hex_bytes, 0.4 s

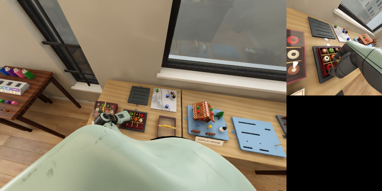R -147 848 331, 0 100 0, 82 0 58, 17, tips 20 31 149, 20 82 150, 8 52 89, -13 48 79. Base. Head 44 56. Camera 915, 0 83 56, 100 0 0

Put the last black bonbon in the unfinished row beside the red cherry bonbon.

799C3073B800800800DBB800800800800800800800800800800800800800800800800800
